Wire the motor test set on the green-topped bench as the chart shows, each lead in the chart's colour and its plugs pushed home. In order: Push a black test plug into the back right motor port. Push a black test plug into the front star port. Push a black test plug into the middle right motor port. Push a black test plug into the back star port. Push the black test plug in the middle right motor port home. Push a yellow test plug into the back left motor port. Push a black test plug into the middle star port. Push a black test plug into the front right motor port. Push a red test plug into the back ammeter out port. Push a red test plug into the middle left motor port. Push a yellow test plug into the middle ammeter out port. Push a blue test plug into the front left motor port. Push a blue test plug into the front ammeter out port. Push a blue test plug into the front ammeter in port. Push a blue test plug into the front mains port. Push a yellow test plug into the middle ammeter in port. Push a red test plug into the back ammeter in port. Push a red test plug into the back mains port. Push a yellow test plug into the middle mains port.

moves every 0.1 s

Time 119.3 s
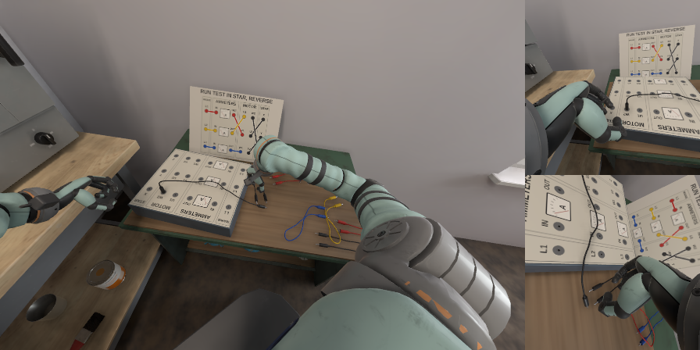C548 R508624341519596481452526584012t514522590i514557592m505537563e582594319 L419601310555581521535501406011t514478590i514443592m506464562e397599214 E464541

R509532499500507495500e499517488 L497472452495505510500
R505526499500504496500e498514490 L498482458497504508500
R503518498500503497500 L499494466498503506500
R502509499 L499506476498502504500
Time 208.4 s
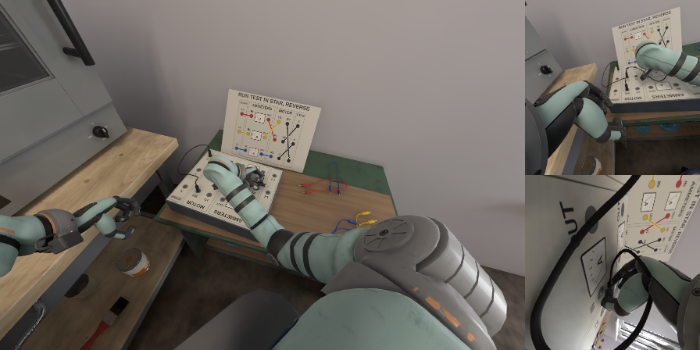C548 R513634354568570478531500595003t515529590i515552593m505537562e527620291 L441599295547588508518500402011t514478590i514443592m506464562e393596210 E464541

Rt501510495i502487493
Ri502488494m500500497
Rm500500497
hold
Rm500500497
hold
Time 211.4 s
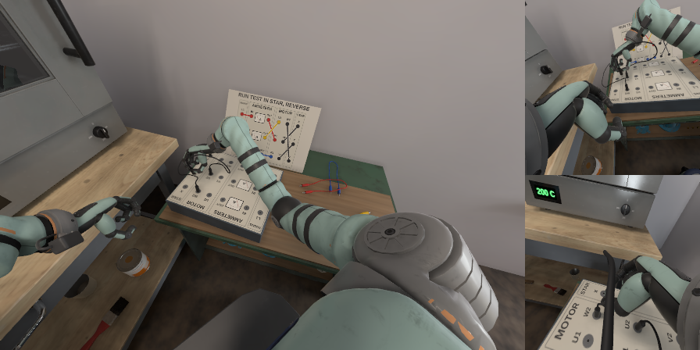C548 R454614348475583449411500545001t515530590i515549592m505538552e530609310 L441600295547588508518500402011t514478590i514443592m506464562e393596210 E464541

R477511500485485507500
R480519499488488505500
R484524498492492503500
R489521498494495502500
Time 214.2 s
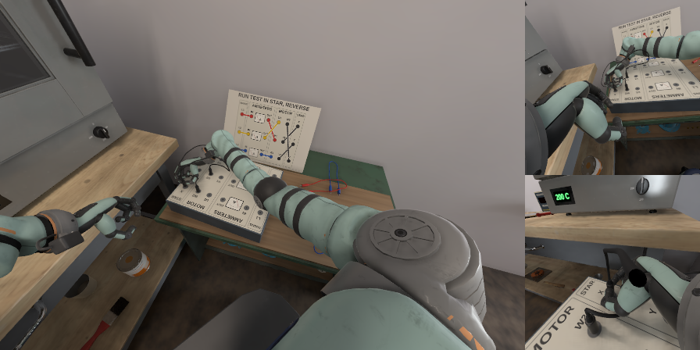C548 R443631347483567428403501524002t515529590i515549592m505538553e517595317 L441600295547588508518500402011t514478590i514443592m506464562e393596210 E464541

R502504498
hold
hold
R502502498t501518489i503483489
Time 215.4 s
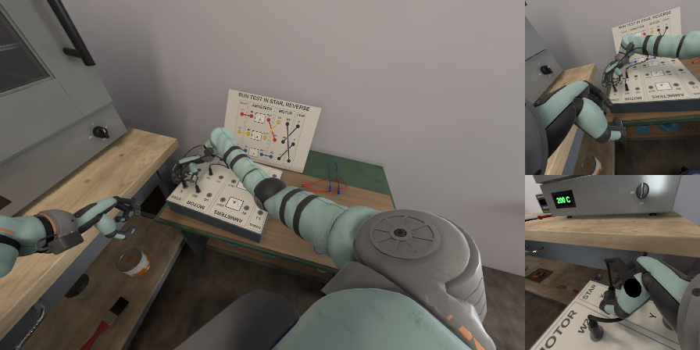C548 R443627347483566427403501524008t515525591i515554592m505537562e517596316 L441600295547588508518500402011t514478590i514443592m506464562e393596210 E464541

R501493498
hold
hold
hold
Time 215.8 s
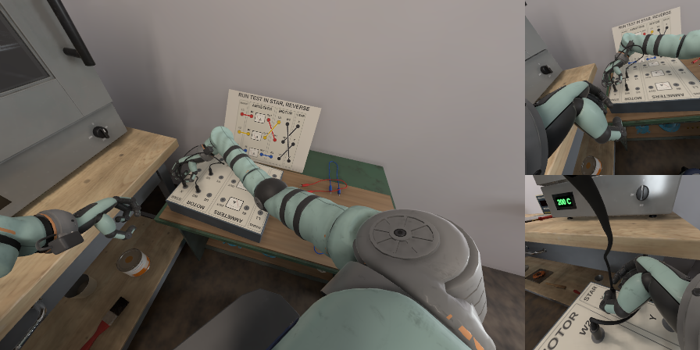C548 R443627346483566427403501524007t514525591i515554591m505537562e517596316 L441600295547588508518500402011t514478590i514443592m506464562e393596210 E464541

hold
hold
R502498498
hold
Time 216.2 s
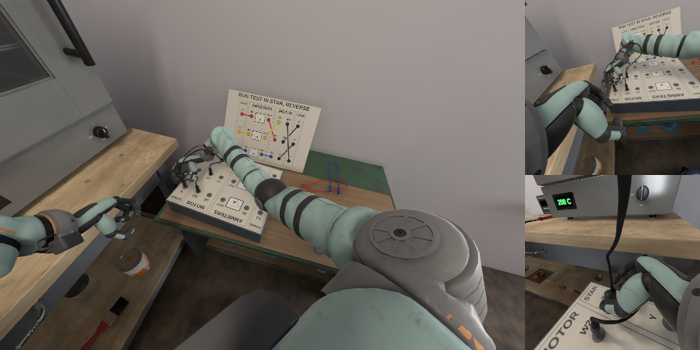C548 R443627346483566427403501524007t514525591i515554591m505537562e517596316 L441600295547588508518500402011t514478590i514443592m506464562e393596210 E464541

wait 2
R501499499t500504500i500495500
R500500499
Ri500495500
Ri500497500
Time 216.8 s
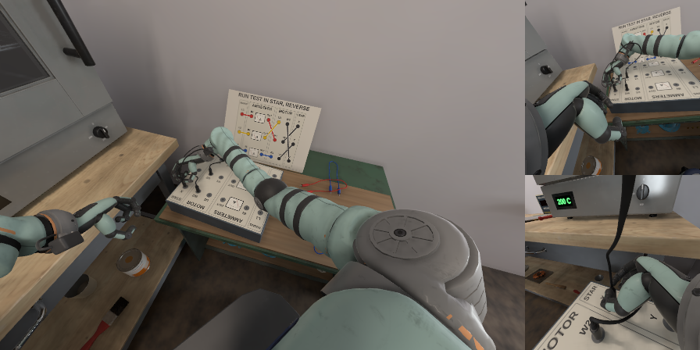C548 R443627346483566427403501524002t514529591i515549592m505537562e517596316 L441600295547588508518500402011t514478590i514443592m506464562e393596210 E464541

Rt500502500
R501499499t500498500
R501501499t501503498i501495498m500500499
R501502499t501507496i502492496m500500497
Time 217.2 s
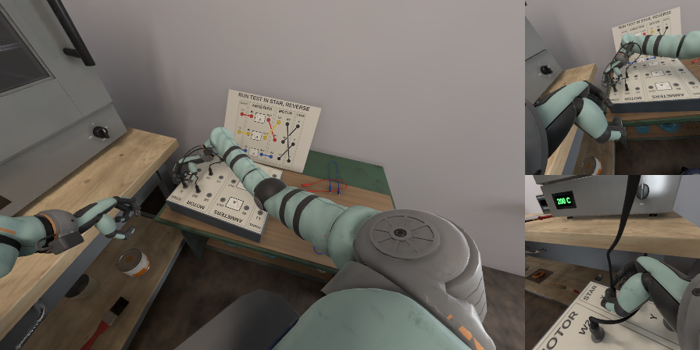C548 R443628346483566427403501524000t515529590i515547592m505537562e517596316 L441600295547588508518500402011t514478590i514443592m506464562e393596210 E464541

R501502498t500505497i501494497
R502503498t500503499i500496499m500500497
R502504499m500500497
R502506500i500497499
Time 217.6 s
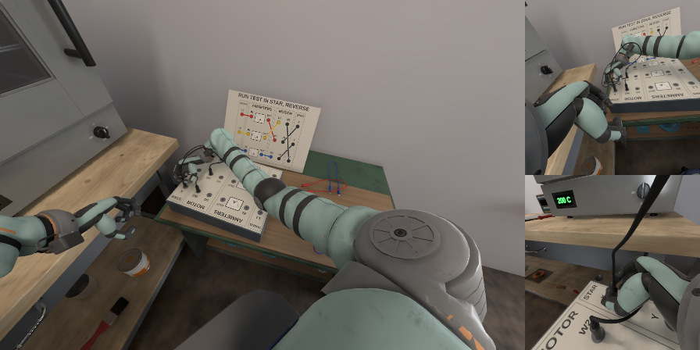C548 R442628347483566427403501524000t515531589i516544590m505537558e517596317 L441600295547588508518500402011t514478590i514443592m506464562e393596211 E464541

R502507500t500503499m500500497
R502508499
R503508499m500500498
Rm500500498
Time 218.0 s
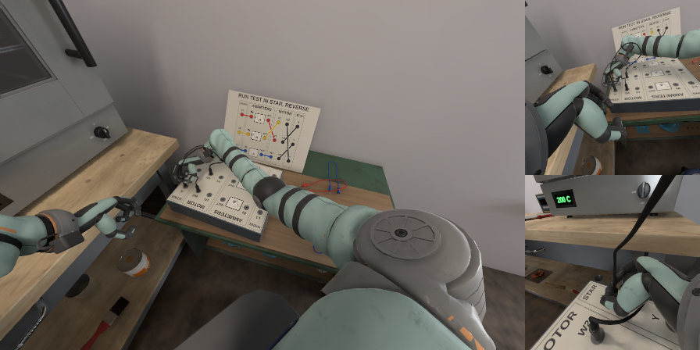C548 R442629347483567428403501524000t517530589i516543589m505537555e516595318 L441600295547588508518500402011t514478590i514443592m506464562e393596211 E464541

R503508500t499504499i500498500
Rt499505499m500501498
Ri500497500
hold
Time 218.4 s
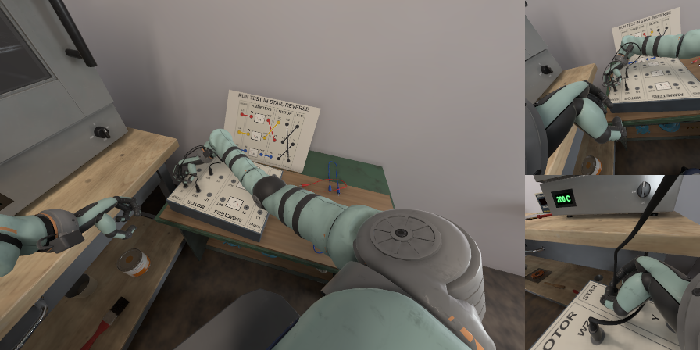C548 R442629347483567428403501524000t517531589i516543588m505538553e516595318 L441600296547588509518500402011t514478590i514443592m506464562e393596212 E464541

R504507500i500498500
R503505499t499501499i500499500
R503503499t500499500i500501500
R502500499t500498500i500502500
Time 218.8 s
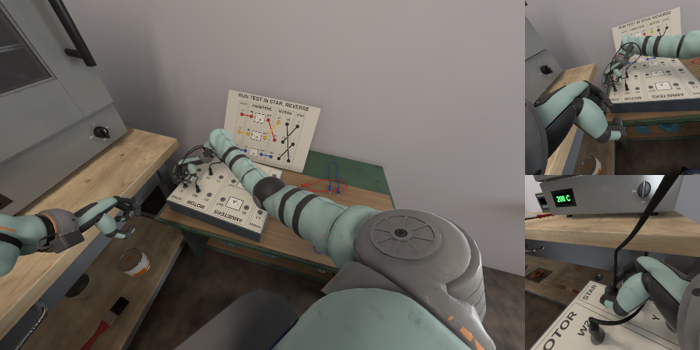C548 R442629347483567428403501524000t518530589i517543588m505538553e516595317 L441600295547588508518500402011t514478590i514443592m506464562e393596211 E464541

R501498499t500498500i500503500
Rt499497501i499503501
Rt499496502i499504501
R502496498t498496501
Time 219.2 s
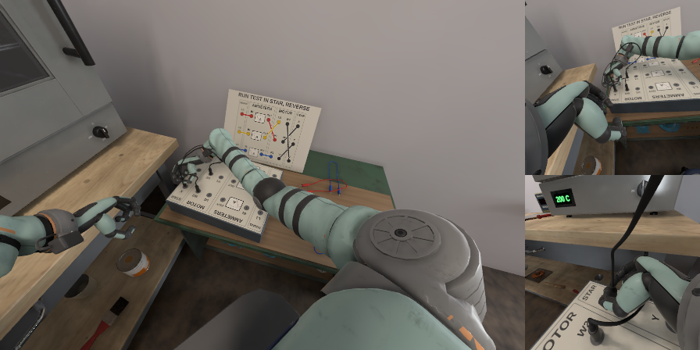C548 R442629346483567427403502524002t518527590i516546588m505538553e516596316 L441599295547588508518500402011t514478590i514443592m506464562e393596210 E464541

R503495499i500501500
R503495499t499499499i500502500m500499501
R503494499t499501500i499503502m500499505
R503495499t499501500i499504502
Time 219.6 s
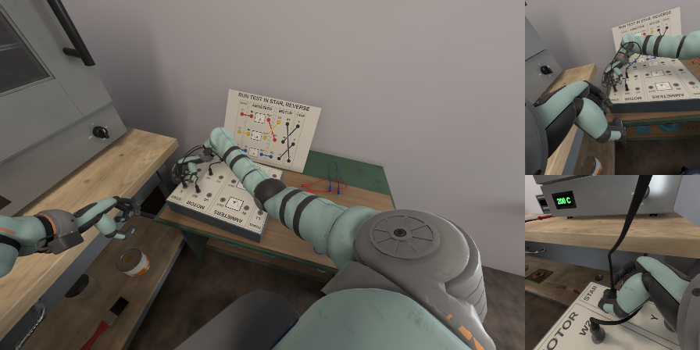C548 R443627346483566427403501524005t516525590i516549589m506537554e517596316 L441600295547588508518500402011t514478590i514443592m506464562e393596210 E464541

R502496499t498500501i499504502m500500505
Rm500500505
Rm500500504
Rm500500503
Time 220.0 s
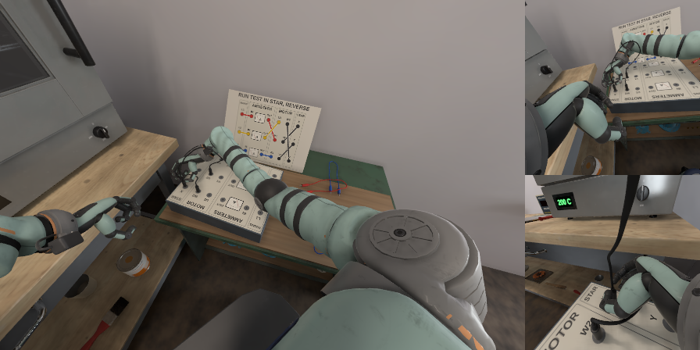C548 R443626346483566427403501524007t515525590i515553591m506537561e517596316 L441600295547588508518500402011t514478590i514443592m506464562e393596210 E464541

hold
Rt500503500i500498501
R502499499t500505500i500496501
R502501500i501495500
Rt500503500
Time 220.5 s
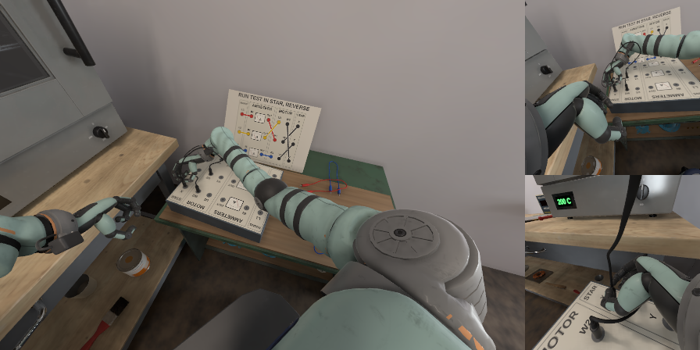C548 R443627346483566427403501524001t515529591i515549592m506537562e517596316 L441600295547588508518500402011t514478590i514443592m506464562e393596210 E464541

R501499499t500502500
Rt500499499i500498499
R501499499t501504496i501493496m500500498
R501501499t501506496i501493496m500500497
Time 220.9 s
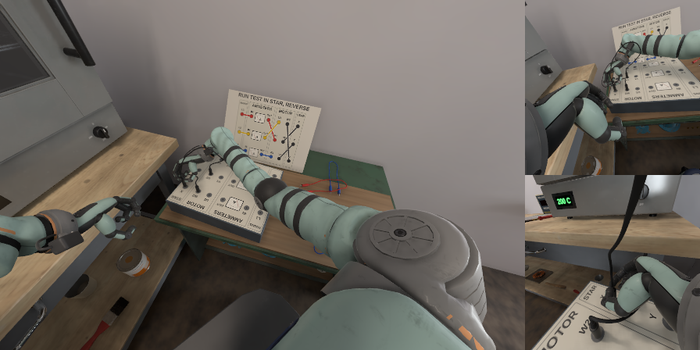C548 R443627347483566427403501524000t515531589i516546590m506537561e517596316 L441600295547588508518500402011t514478590i514443592m506464562e393596210 E464541

R501502499t501504498i501496498
R502503498t500505499i501495499m500500497
R502504498t500505498i501495498
R501506499t500507498i501494498m500500497
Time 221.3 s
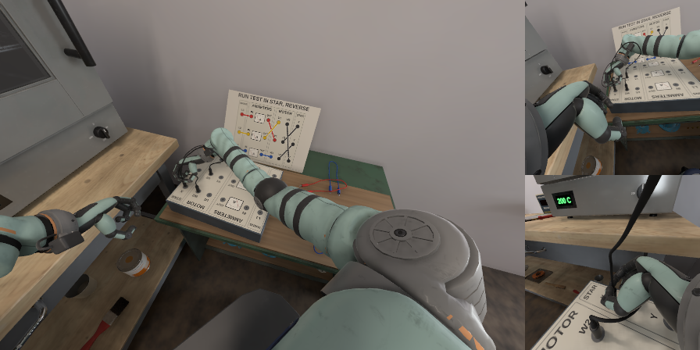C548 R442628347483566427403501524000t516531589i517545589m506537557e517596317 L441600295547588508518500402011t514478590i514443592m506464562e393596211 E464541

R501507499t500507497
R502508499t499508497i500494498m500500497
R503508499i500494498
R502506499m500500498
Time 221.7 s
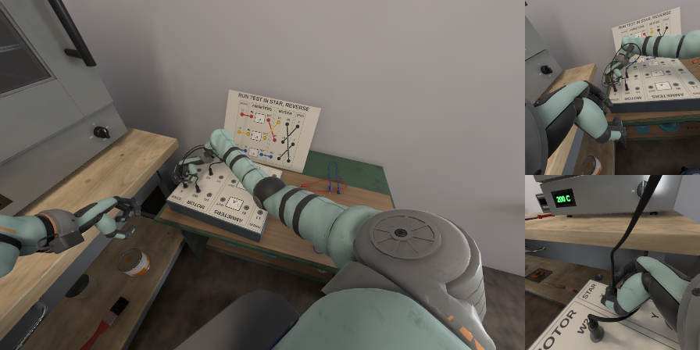C548 R442629347483567427403501524000t516531589i516544588m506537554e516595317 L441600295547588508518500402011t514478590i514443592m506464562e393596211 E464541

R503506499t500506497i501496499m500501498
Rt499506498
Rt499505498i500497500
hold
hold
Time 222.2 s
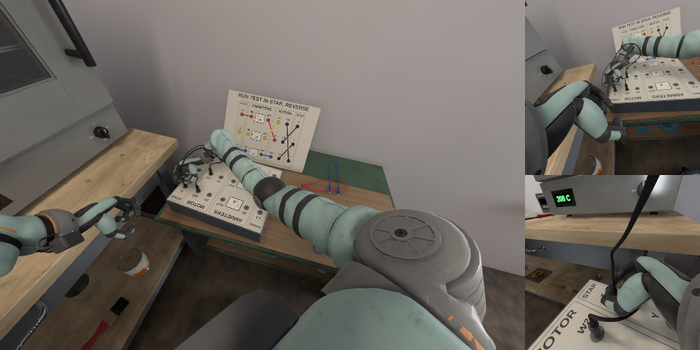C548 R442629347483567428403501524000t517531589i516543588m506538553e516595317 L441600295547588508518500402011t514478590i514443592m506464562e393596211 E464541

R503503500t499504499i500498501m500500501
R503501500t498499501i499504503m500500502
R503499500t498493502i498511504m500500505
R503498501t498492501i498513503m500499505
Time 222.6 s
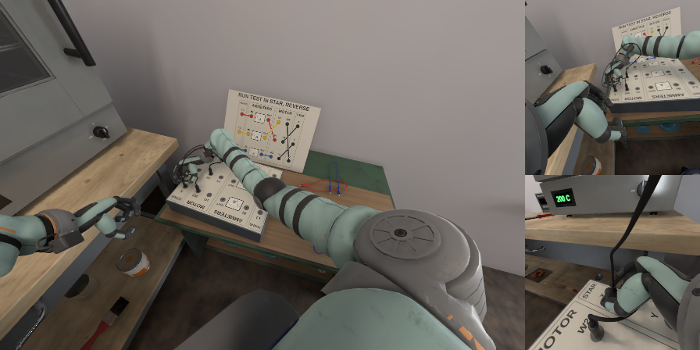C548 R443629347483567427403501524003t515528591i515549590m506538556e517596316 L441600295547588508518500402011t514478590i514443592m506464562e393596211 E464541

R506496507t499492500i498513502
R508492514500500502500t499496500i499506501m500500505
R511491517i500501500m500500504
R513491517501500501500
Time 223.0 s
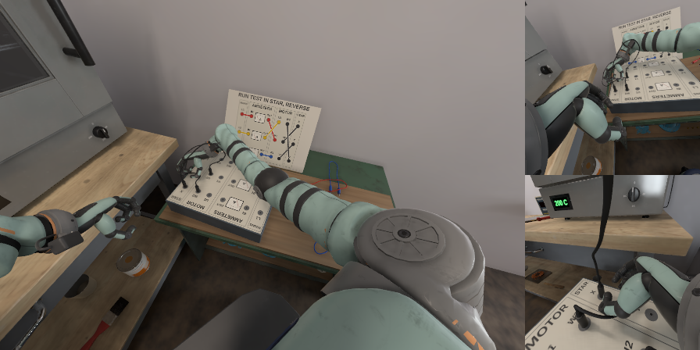C548 R446627353482566427403500524012t514522591i514557592m506537561e517591320 L441599295547588508518500402011t514478590i514443592m506464562e393596210 E464541

R512492515501500501500
R510493512
R507495506500500501500
hold
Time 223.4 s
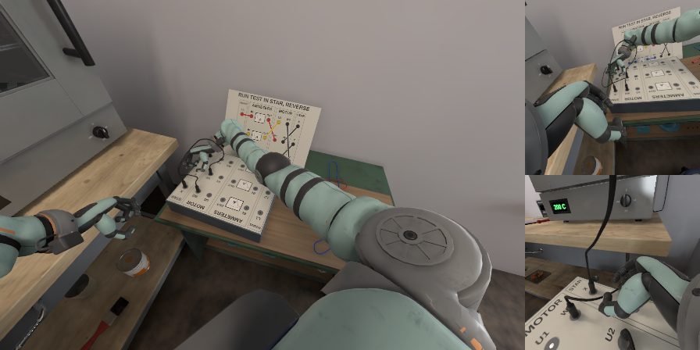C548 R449625358481566427403498524012t514522591i514556591m506537562e517582325 L441600295547588508518500402011t514478590i514443592m506464562e393596210 E464541

hold
hold
hold
hold
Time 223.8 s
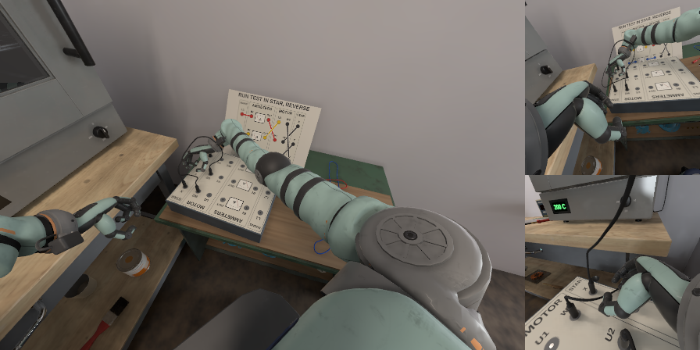C548 R449625358481566427403498524012t514522591i514556591m506537562e517582325 L441600295547588508518500402011t514478590i514443592m506464562e393596210 E464541

hold
hold
hold
R505488504507501498500
R508476510514501496500
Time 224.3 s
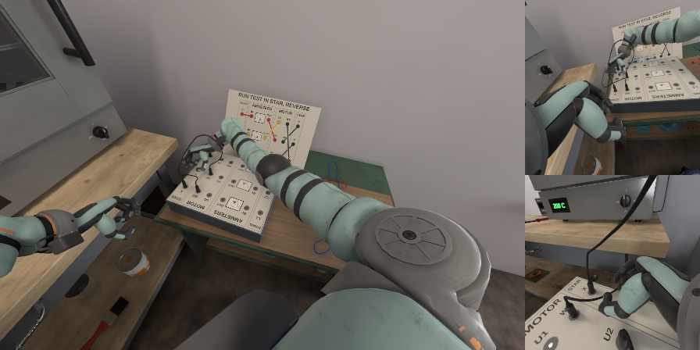C548 R450623360481570431403498524012t514522591i514556591m506537562e518585324 L441600295547588508518500402011t514478590i514443592m506464562e393596210 E464541

R511469512518502495500
R513464513519503494500
R512462513519504494500
R512461512519504493500
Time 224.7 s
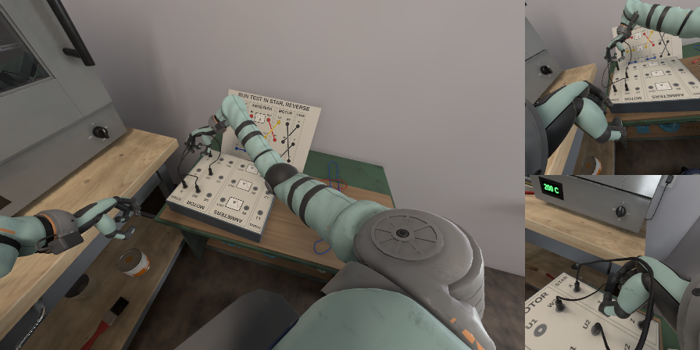C548 R454609367486588455404499528012t514522591i514556591m506537562e524590324 L441600295547588508518500402011t514478590i514443592m506464562e393596210 E464541

R514461508517504493500
R515461504515504494500
R517457502514505495500t500499500e507492507
R518458500513505495500
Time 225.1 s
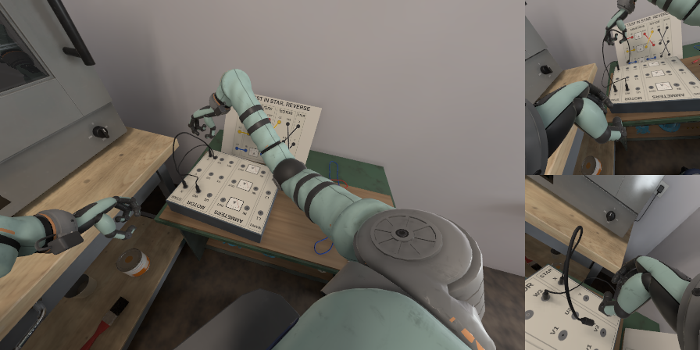C548 R461593370492598479407500536011t514523591i514556591m506537562e530588327 L441599295547588508518500402011t514478590i514443592m506464562e393596210 E464541

R514468499511504496500
R510476500508503496500
R505487500
hold
